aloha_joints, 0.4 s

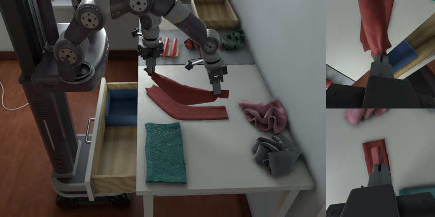R joints 5 35 22 72 3 37 -7, 592 -227 284, 25 1 -97, 0 -100 -1, 3. L joints -44 37 -10 117 0 36 -13, 338 -79 283, 0 1 -100, -84 -54 0, 4. Torso joints 675. Base. Camera 320 -1126 1015, 5 74 -67, 100 -5 2
[-0.769, 0.651, -0.176, 2.044, -0.004, 0.628, -0.223, 0.04, 0.084, 0.607, 0.385, 1.255, 0.053, 0.639, -0.119, 0.04, 0.675, 0.000, 0.000, 0.000]

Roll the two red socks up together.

[-0.774, 0.652, -0.176, 2.041, 0.002, 0.629, -0.223, 0.00, 0.088, 0.606, 0.386, 1.256, 0.050, 0.639, -0.121, 0.01, 0.675, 0.000, 0.000, 0.000]
